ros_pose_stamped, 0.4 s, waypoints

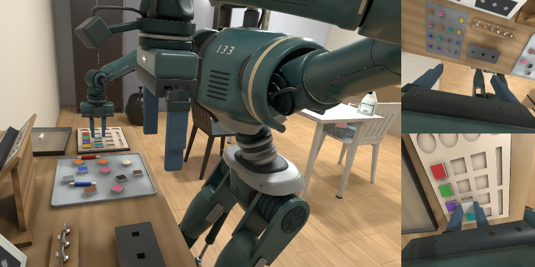R 376 -411 47, 0 1 -100, -100 -2 0, 27. L 333 316 309, 0 0 -100, 0 -100 0, 110. Base. Camera 428 661 455, -38 -86 -34, -92 37 9
right_pose: {position: {x: 0.3759, y: -0.4109, z: 0.0466}, orientation: {x: -0.713, y: 0.701, z: 0.002, w: 0.004}}
right_gripper: {position: 0.0268}
left_pose: {position: {x: 0.3326, y: 0.3163, z: 0.3094}, orientation: {x: -1.000, y: -0.001, z: 0.000, w: 0.000}}
left_gripper: {position: 0.1100}
base: {forward: 0.0000, left: 0.0000, turn_left: 0.000}

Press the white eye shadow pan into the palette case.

right_pose: {position: {x: 0.3762, y: -0.4118, z: 0.0428}, orientation: {x: -0.713, y: 0.701, z: 0.001, w: 0.003}}
right_gripper: {position: 0.0178}
left_pose: {position: {x: 0.3324, y: 0.3165, z: 0.3096}, orientation: {x: -1.000, y: -0.001, z: 0.000, w: 0.000}}
base: {forward: 0.0001, left: 0.0001, turn_left: 0.000}
